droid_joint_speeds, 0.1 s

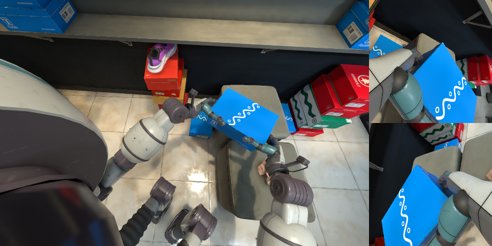R joints 20 24 -12 127 29 -50 99, 587 -85 624, 35 90 -28, 70 -44 -57, 119, tips 22 -44 130, 30 160 131, 6 161 131. L joints 19 12 -4 127 32 -56 85, 591 86 630, 35 -89 -28, -71 -45 55, 119, tips 21 44 130, 30 -160 130, 6 -161 131. Torso joints 282. Base. Head 37 65. Camera 226 37 1208, 33 26 -91, 61 -79 0

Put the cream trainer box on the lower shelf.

[0.00, 0.00, 0.00, 0.00, 0.00, 0.00, 0.00, 0.00, 0.000, 0.000, 0.000, 0.000, 0.000, 0.000, 0.000, 0.000, 0.000, 0.00, 0.00, 0.00, 0.00, 0.00, 0.00, 0.00, 0.00, 0.000, 0.000, 0.000, 0.008, 0.005, -0.009, 0.000, 0.000, 0.000, 0.000, 0.004, -0.047, 0.13, 0.00, 0.00]
